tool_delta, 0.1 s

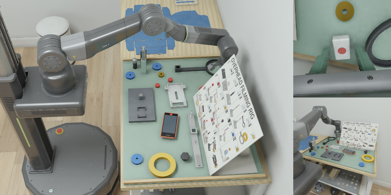R 391 1255 1221, 18 98 9, -43 0 90, 50. Base. Camera 1285, -1 75 66, 100 1 0

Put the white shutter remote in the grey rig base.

R500500500500500500476 B500500500
